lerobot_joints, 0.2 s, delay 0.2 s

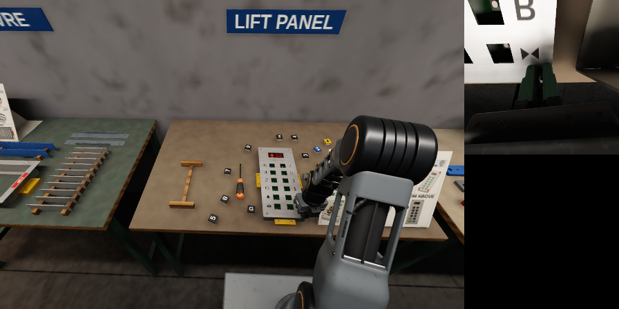R joints 14 32 125 0 22 -24, 410 -88 53, 1 0 -100, 17 -99 0, 8. Torso joints 579. Base. Camera 21 170 758, 70 3 -72, 4 -100 0
{"j1.pos": 14.1, "j2.pos": 32.3, "j3.pos": 125.2, "j4.pos": 0.3, "j5.pos": 22.2, "j6.pos": -24.3, "grip.pos": 8, "t1.pos": 578.7, "forward.pos": 0.0, "left.pos": 0.0, "turn_left.pos": 0.0}

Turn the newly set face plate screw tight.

{"j1.pos": 14.2, "j2.pos": 32.4, "j3.pos": 125.0, "j4.pos": 0.4, "j5.pos": 22.6, "j6.pos": -19.0, "grip.pos": 0, "t1.pos": 578.7, "forward.pos": -0.1, "left.pos": 0.0, "turn_left.pos": 0.0}
